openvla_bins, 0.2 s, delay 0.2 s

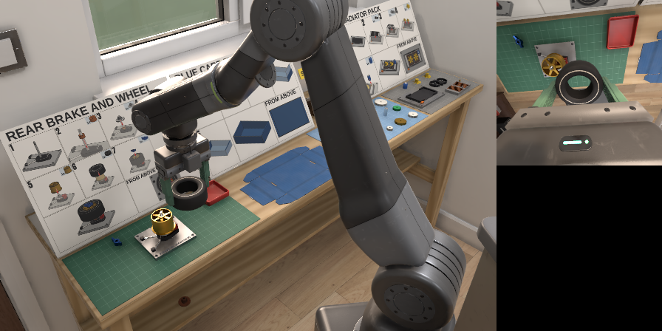R -135 55 1008, 3 82 57, 76 -40 52, 84. Camera 741, -3 -82 -57

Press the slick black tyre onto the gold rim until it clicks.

114 138 129 128 128 128 171
